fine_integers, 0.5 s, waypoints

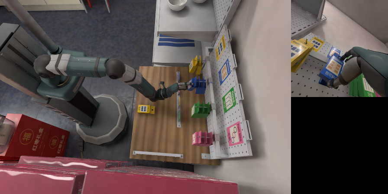R 783 138 176, 95 30 -6, 11 -17 98, 53, tips 15 0 125, 14 90 125, 7 45 65. Base. Camera 679 -317 981, -16 38 -91, 97 22 -7
78305,13825,17607,12645,13985,15295,5270,1550,-30,12467,1431,9012,12538,665,4469,6477,0,0,0

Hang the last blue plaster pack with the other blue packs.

79029,13920,17450,12640,14010,15289,3747,1503,489,12561,1495,8480,12650,664,4380,6470,44,0,-10
